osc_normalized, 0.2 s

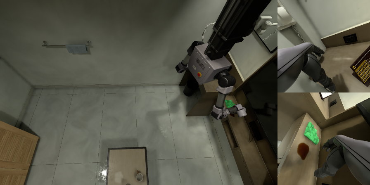R 450 -417 873, 38 -29 -88, 67 74 4, 75, tips 15 2 125, 25 92 126, 5 92 125, -15 92 122, -38 92 108. L 415 322 1046, 29 -1 -96, -89 -37 -27, 96, tips 15 12 123, 26 -105 124, 5 -106 125, -16 -106 122, -40 -102 103. Base. Camera -910 -607 2362, 20 48 -86, 94 -34 3

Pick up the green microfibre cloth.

[0.000, 0.000, 0.000, 0.000, 0.000, 0.000, -0.55, 0.000, 0.000, 0.000, 0.000, 0.000, 0.000, 0.000, 0.000, 0.000, 0.000, 0.000, 0.000, 0.000, 0.000, 0.000, 0.000, 0.000, 0.000, 0.000, 0.000, 0.000, -1.00, 0.000, 0.000, 0.000, 0.000, 0.000, 0.000, 0.000, 0.000, 0.000, 0.000, 0.000, 0.000, 0.000, 0.000, 0.000, 0.012, 0.193, 0.050]
